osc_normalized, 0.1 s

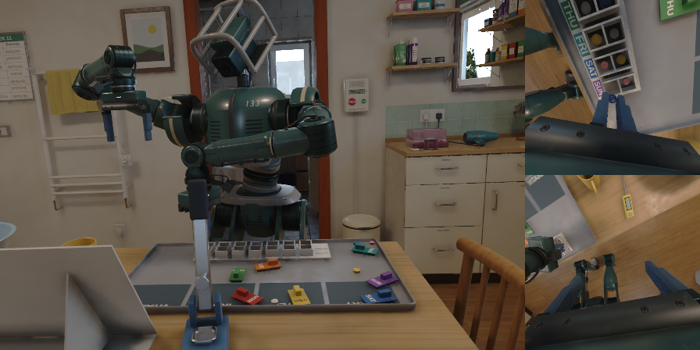R 351 -224 1111, 0 0 -100, 0 -100 0, 110. L 393 -4 857, 1 0 -100, 96 -29 1, 14. Base. Camera 1239 435 1191, -94 -30 -19, -29 95 -5

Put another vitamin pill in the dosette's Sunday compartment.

[0.000, 0.000, 0.000, 0.000, 0.000, 0.000, -1.00, -0.004, 0.014, -0.029, 0.000, 0.000, 0.000, 0.78, 0.000, 0.000, 0.000]
